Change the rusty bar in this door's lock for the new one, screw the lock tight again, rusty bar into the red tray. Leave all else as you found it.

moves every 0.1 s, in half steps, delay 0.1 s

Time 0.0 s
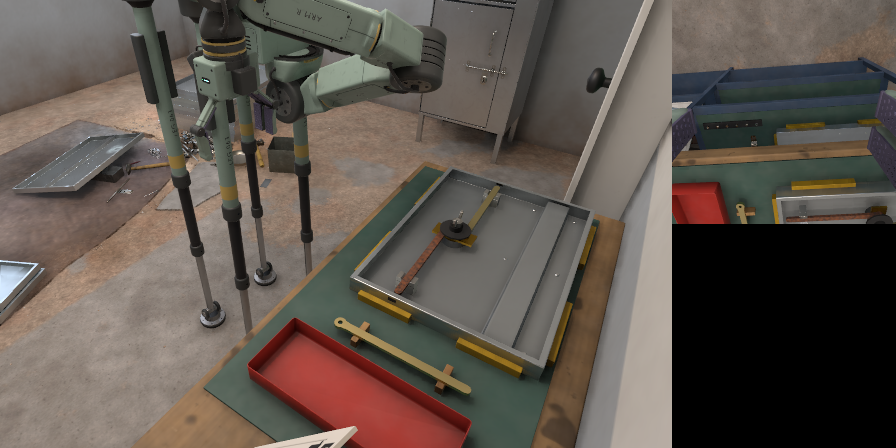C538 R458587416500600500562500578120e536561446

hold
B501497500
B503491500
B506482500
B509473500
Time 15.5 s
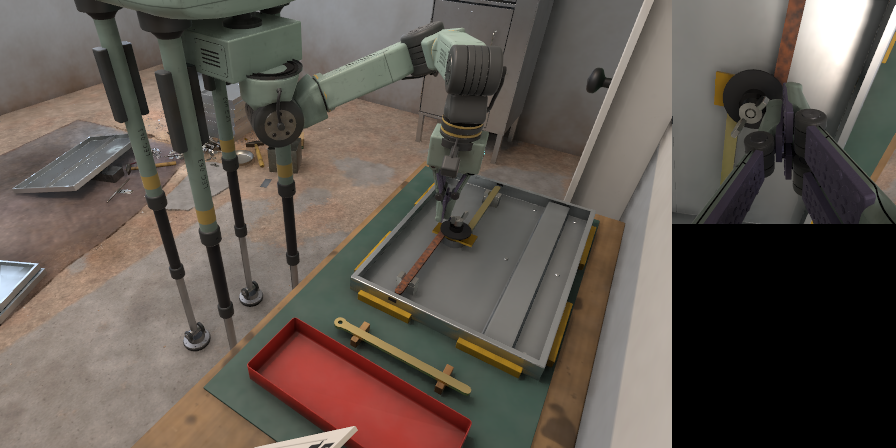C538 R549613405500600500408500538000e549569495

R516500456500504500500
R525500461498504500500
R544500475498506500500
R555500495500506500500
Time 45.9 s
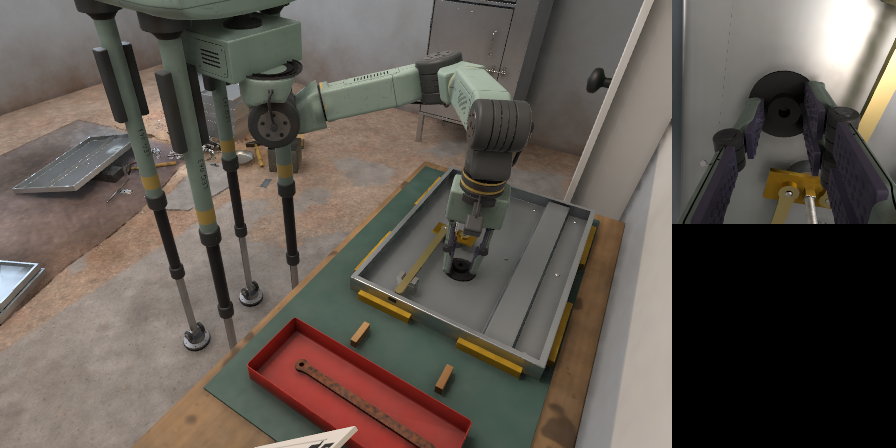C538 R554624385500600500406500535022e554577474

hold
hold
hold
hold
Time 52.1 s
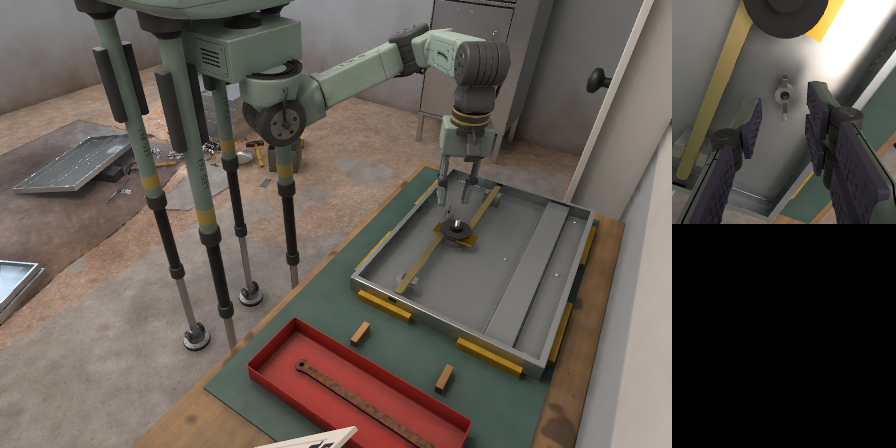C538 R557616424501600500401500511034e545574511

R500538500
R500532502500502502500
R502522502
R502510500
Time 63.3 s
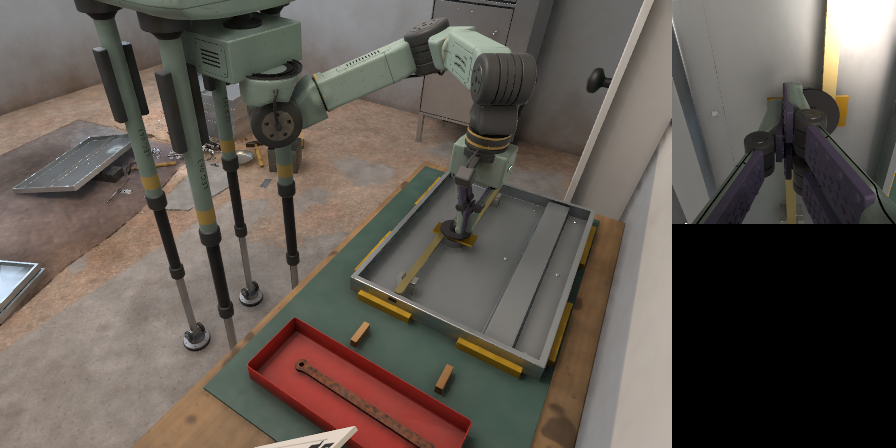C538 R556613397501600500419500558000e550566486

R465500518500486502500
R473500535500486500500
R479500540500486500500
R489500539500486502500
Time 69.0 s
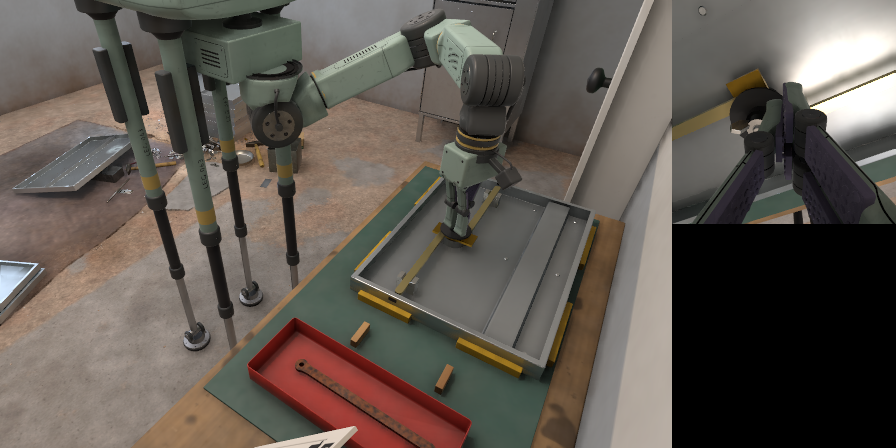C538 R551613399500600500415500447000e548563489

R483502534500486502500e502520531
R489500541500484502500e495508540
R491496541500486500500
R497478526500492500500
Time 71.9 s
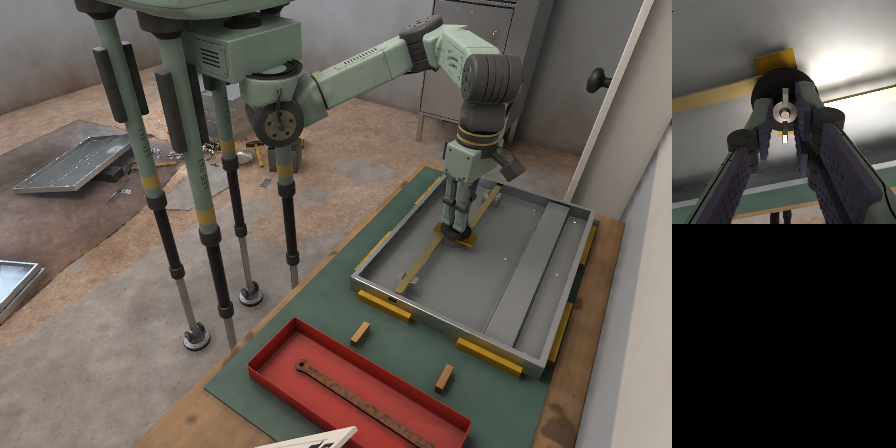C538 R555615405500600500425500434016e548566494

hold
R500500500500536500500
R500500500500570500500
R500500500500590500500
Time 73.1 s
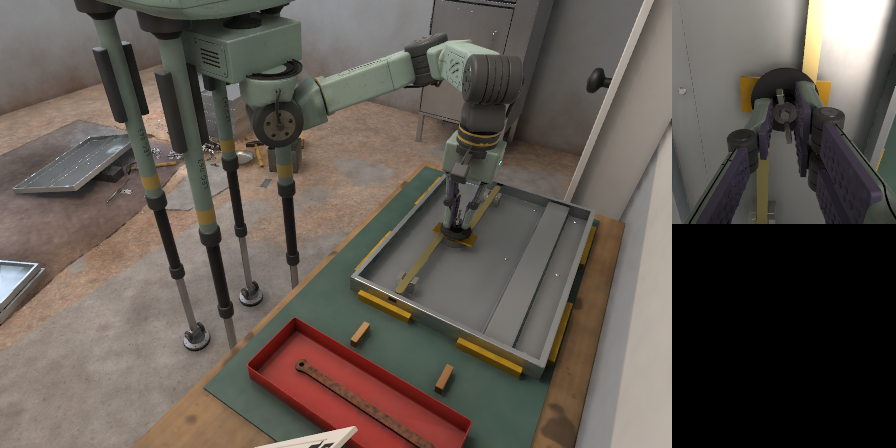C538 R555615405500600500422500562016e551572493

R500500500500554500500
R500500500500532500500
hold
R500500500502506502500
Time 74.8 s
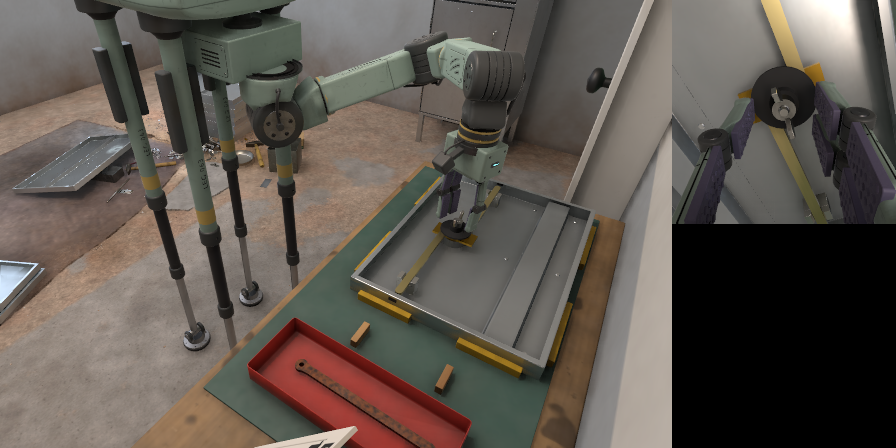C538 R555612405500600500444500583053e551572492

R487416510500500500540
R475410519500500500540
R464424528500500500540
R459438533500500500536
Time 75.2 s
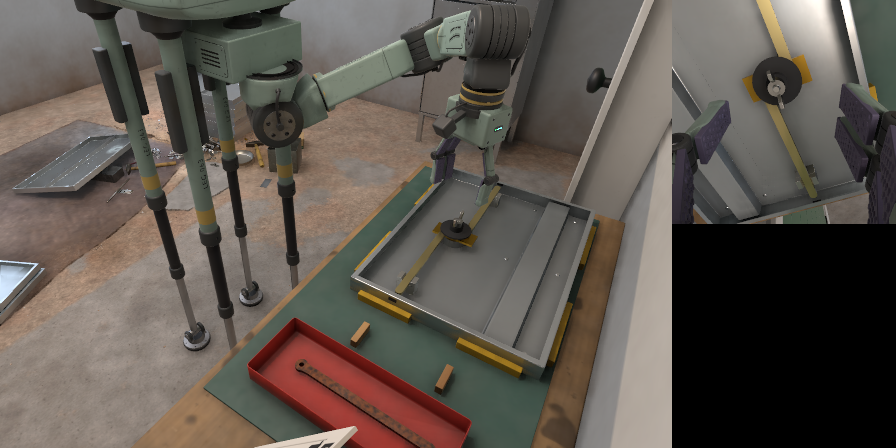C538 R553597407500600500444500583084e548565492

R462456531
R469466524
R478478517
R489488511
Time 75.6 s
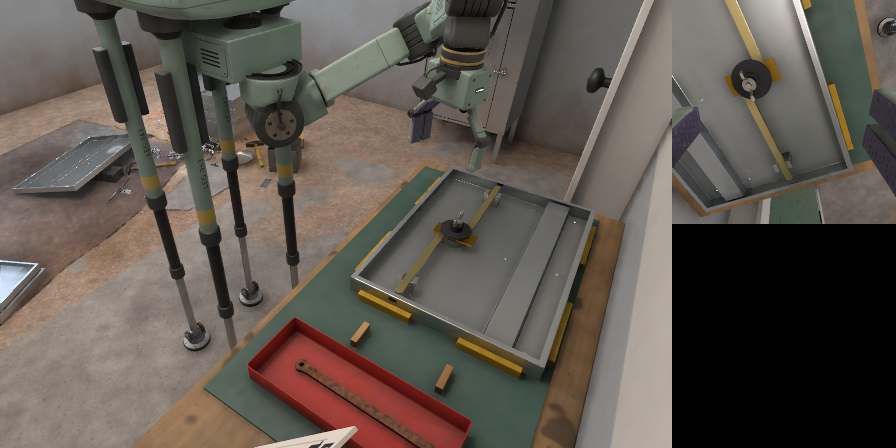C538 R544586413500600499444501583120e545560497

R495496505
hold
hold
hold
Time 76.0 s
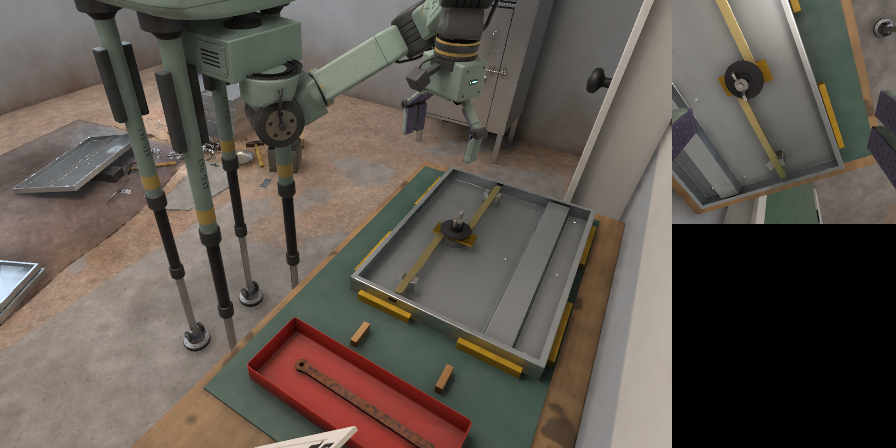C538 R543585414500600500444500583120e544560497

hold
hold
hold
hold
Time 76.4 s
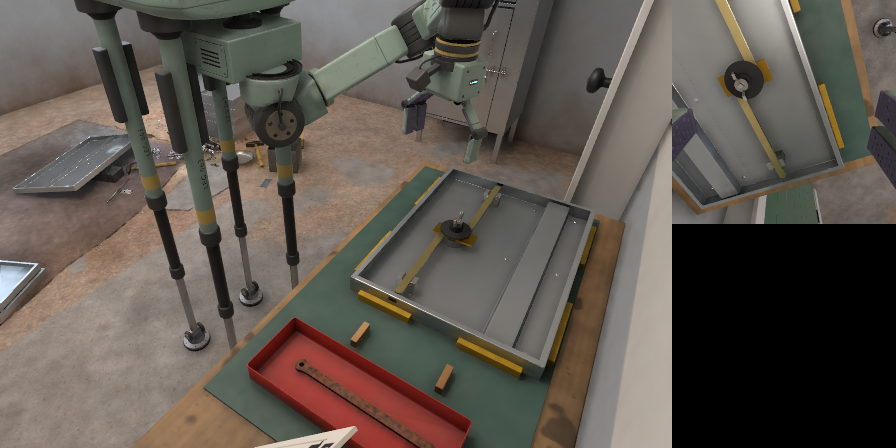C538 R543585414500600500444500583120e544560497

hold
hold
hold
hold
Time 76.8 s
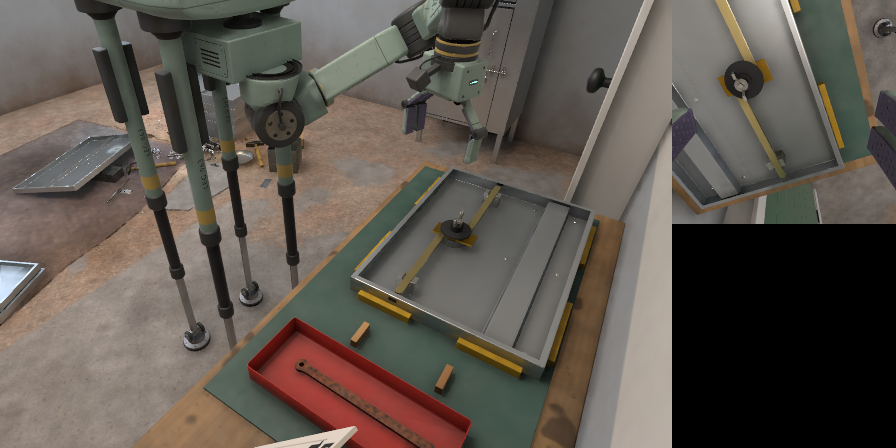C538 R543585414500600500444500583120e544560497

done
